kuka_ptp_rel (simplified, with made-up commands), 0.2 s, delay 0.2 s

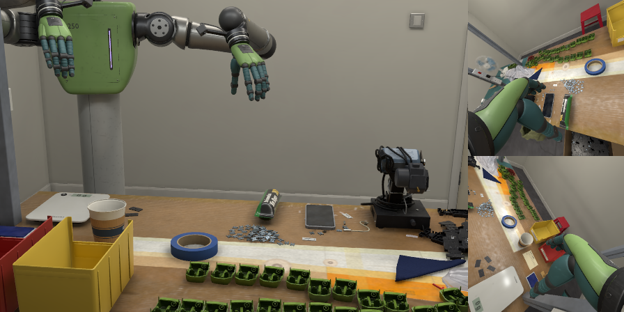R joints 102 28 -85 106 72 -77 59, 533 0 408, 0 0 -100, 93 37 0, 96, tips 15 -12 123, 21 106 124, 4 106 125, -13 107 122, -28 104 102. L joints 10 81 4 118 60 -81 48, 471 464 335, 0 0 -100, -93 -37 0, 96, tips 15 12 123, 21 -106 124, 4 -106 125, -13 -107 122, -28 -104 102. Camera 1975 300 562, -96 9 -26, 9 100 0

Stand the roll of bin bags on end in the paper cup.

R: PTP_REL {A1 0.71, A2 1.39, A3 0.74, A4 1.56, A5 1.05, A6 -0.85, A7 -0.03}
L: PTP_REL {A1 11.46, A2 -2.43, A3 -11.53, A4 -2.18, A5 -3.25, A6 -2.74, A7 0.55}
L: GRIP(85.0)
L: SET_thumb({thumb_x 0.0, thumb_y -10.0, thumb_z 1.0})
L: SET_index({index_x 0.0, index_y 10.0, index_z 1.0})
L: SET_middle({middle_x 0.0, middle_y 11.0, middle_z 0.0})
L: SET_ring({ring_x 0.0, ring_y 10.3, ring_z 0.0})
L: SET_little({little_x 0.0, little_y 8.0, little_z 4.0})
